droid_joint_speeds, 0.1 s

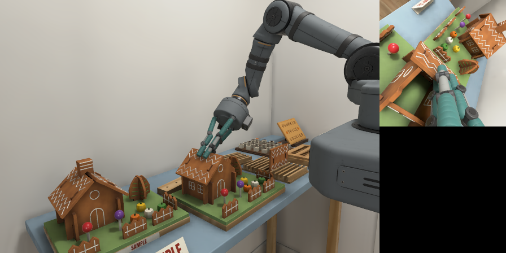R joints 62 -55 51 105 47 67 101, 502 46 149, 0 77 -64, 0 64 77, 13. Torso joints 855. Base. Camera -8 572 381, 72 -66 -19, -68 -73 -4

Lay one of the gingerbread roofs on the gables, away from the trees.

[-0.02, -0.07, -0.13, 0.12, 0.07, -0.09, 0.08, 0.78, 0.000, 0.000, 0.000, 0.00]
